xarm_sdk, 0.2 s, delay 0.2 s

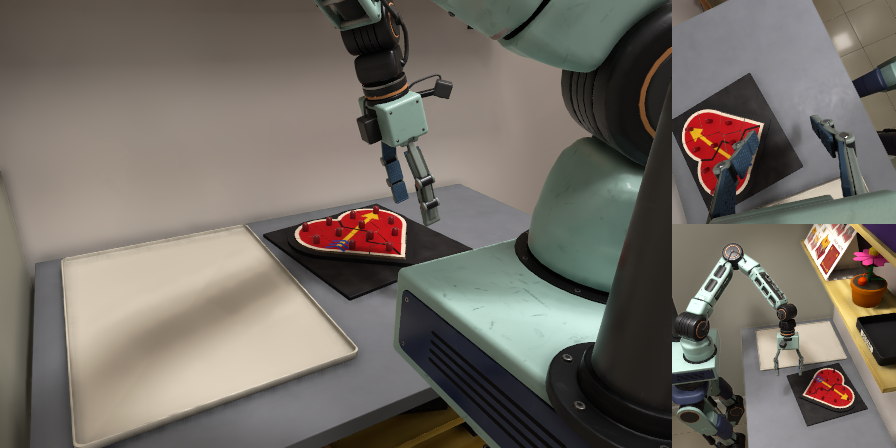R 415 -93 938, -5 -32 -95, -99 13 1, 90. Base. Camera -178 370 1227, 80 -43 -41, -47 -88 2
arm.set_servo_cartesian([415.0, -92.6, 937.7, 179.7, -18.8, -97.3])
arm.set_gripper_position(553)
base.move(0.0, 0.0, 0.0)

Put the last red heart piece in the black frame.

finish()
